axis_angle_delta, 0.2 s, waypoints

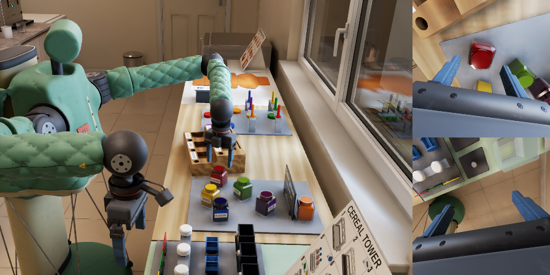R 564 -686 292, 0 0 -100, 0 -100 0, 110. L 657 25 112, 0 0 -100, 95 -32 0, 76. Base. Camera 825 -1336 860, -14 89 -43, 99 17 2

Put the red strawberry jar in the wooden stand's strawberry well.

right position: 0.0 0.0 0.0; rotation: -0.99 0.14 -0.09 0.1
left position: -0.1 0.1 -1.0
base: 0.0 0.0 0.0
